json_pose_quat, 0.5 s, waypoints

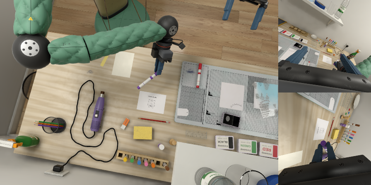R 730 -208 174, 48 -49 -73, 79 -12 60, 15. L 800 66 430, 58 -71 -39, -67 -69 28, 110. Camera 899 -433 1038, -15 11 -98, 57 82 0
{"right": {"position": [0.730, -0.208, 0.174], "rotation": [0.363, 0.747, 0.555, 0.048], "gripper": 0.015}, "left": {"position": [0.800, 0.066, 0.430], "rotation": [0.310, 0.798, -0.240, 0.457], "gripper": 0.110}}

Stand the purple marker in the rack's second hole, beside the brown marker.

{"right": {"position": [0.858, -0.281, 0.227], "rotation": [0.326, 0.905, 0.156, 0.223], "gripper": 0.000}}
